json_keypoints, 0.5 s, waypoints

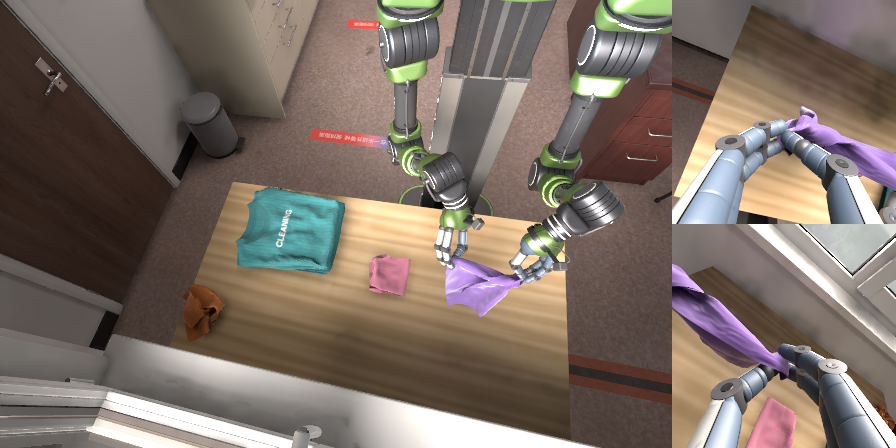R 504 -43 1077, 82 0 -57, 38 -74 55, 0, tips 0 -6 146, 12 2 148, -12 3 147. L 505 138 1077, 36 -4 -93, 24 -96 13, 0, tips 0 5 145, 12 -5 147, -12 -7 147. Base. Camera 881 -146 2022, -41 -20 -89, -21 97 -11
{"right": {"points": [405.3, -42.6, 1145.8, 499.8, -35.1, 1071.5, 507.4, -49.9, 1082.4], "thumb": [0.0, -6.1, 145.9], "index": [11.5, 2.4, 147.7], "middle": [-11.5, 2.6, 147.1]}, "left": {"points": [461.1, 142.6, 1188.4, 507.3, 128.8, 1078.1, 502.4, 148.0, 1075.5], "thumb": [0.0, 5.2, 144.6], "index": [11.5, -5.5, 147.4], "middle": [-11.5, -6.8, 146.7]}, "base": [0.0, 0.0, 0.000]}

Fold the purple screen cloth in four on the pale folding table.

{"right": {"points": [405.2, -42.5, 1145.8, 499.6, -34.9, 1071.5, 507.4, -49.9, 1082.5], "thumb": [0.0, 12.8, 135.9], "index": [11.5, -13.4, 139.9], "middle": [-11.5, -11.6, 140.0]}, "left": {"points": [460.6, 162.1, 1186.7, 509.6, 134.9, 1080.1, 500.0, 151.1, 1073.4], "thumb": [0.0, -11.2, 136.0], "index": [11.5, 9.5, 140.2], "middle": [-11.5, 7.0, 140.5]}}
